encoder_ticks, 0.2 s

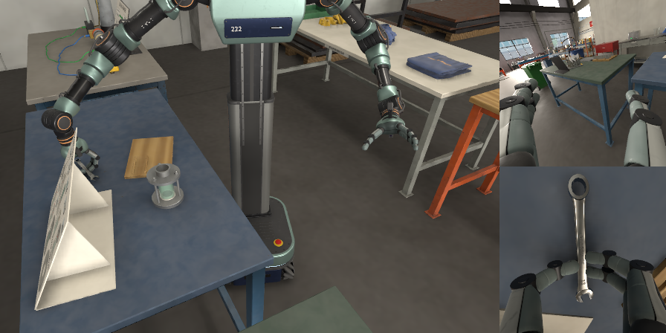R joints -12 56 54 71 -70 -164, 246 -653 12, -11 12 -99, -61 77 16, 7, tips 0 -13 130, 12 11 131, -12 11 131. L joints -31 47 95 3 30 110, 467 379 202, 91 -40 -7, -41 -87 -28, 126, tips 0 75 145, 12 -74 147, -12 -74 147. Torso joints 888. Base. Camera 1335 -159 808, -80 9 -60, 11 99 0
1913,2688,2659,2854,1255,186,7,0,-13,130,12,11,131,-12,11,131,1694,2582,3128,2082,2392,3302,126,0,75,145,12,-74,147,-12,-74,147,888,0,0,2048

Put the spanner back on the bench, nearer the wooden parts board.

1930,2675,2638,2838,1257,174,0,0,5,117,12,-6,119,-12,-7,119,1694,2582,3127,2082,2393,3303,126,0,75,145,12,-74,147,-12,-74,147,888,0,0,2048
